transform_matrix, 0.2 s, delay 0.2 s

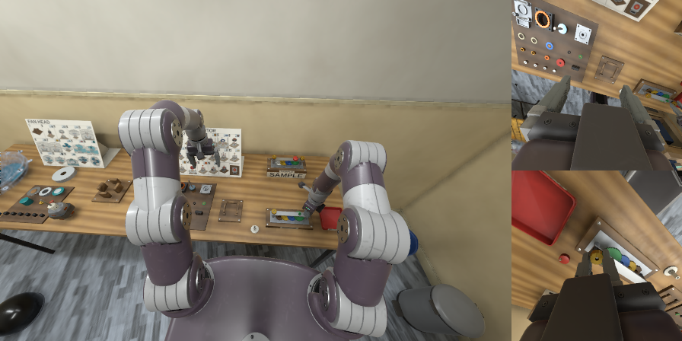R 420 -215 93, 1 0 -100, -77 64 0, 23. L 503 268 306, 0 0 -100, 18 -98 0, 94. Base. Camera 20 7 861, 64 6 -77, 9 -100 0
right matrix: -0.642 -0.767 0.008 0.420 -0.767 0.642 0.002 -0.215 -0.007 -0.005 -1.000 0.093; gripper: 0.023
left matrix: 0.984 0.176 -0.003 0.503 0.176 -0.984 -0.001 0.268 -0.003 0.000 -1.000 0.306; gripper: 0.094
base: 0.000 0.000 0.000

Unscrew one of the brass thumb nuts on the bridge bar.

right matrix: 0.261 -0.965 0.007 0.420 -0.965 -0.261 -0.005 -0.215 0.006 -0.006 -1.000 0.093; gripper: 0.000
